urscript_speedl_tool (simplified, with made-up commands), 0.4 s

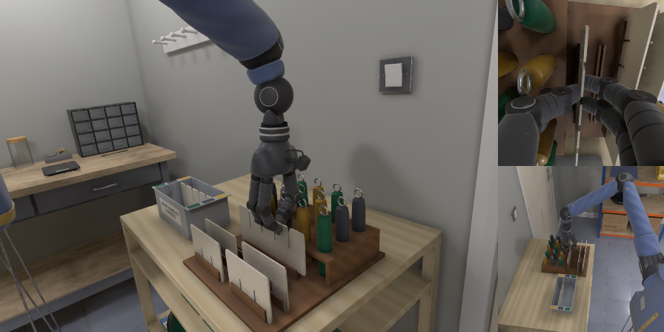R 29 307 601, -5 100 -4, -80 -7 -60, 0, tips 0 -9 176, 15 10 178, -15 10 177. Base. Camera 432, -3 28 96, 100 10 0

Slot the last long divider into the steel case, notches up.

speedl(in_tool([-0.051, 0.021, -0.176, 0.00, 0.00, 0.00]), a=5)
rq_move(255)
set_thumb([0.000, 0.000, 0.000])
set_index([0.000, 0.000, 0.000])
set_middle([0.000, 0.000, 0.000])
set_base([0.000, 0.000, 0.000])
